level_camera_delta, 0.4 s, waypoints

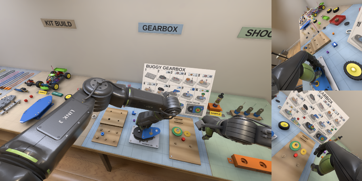R 316 512 291, 0 100 -1, 21 1 98, 30, tips 15 25 124, 24 69 126, 6 69 125, -10 40 66, -21 39 59. L 49 559 359, 2 100 0, 98 -2 -20, 9, tips 15 -34 124, 24 -57 125, 6 -58 124, -10 -43 57, -22 -42 51. Base. Camera 625, 0 65 76, 100 0 0

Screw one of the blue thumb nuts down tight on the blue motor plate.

R500500500500500500501t500500500i500500500m500500500r500500500l500500500 L498500498500602500491t500496498i499501499m501500500r500500501l500501501 B500500500
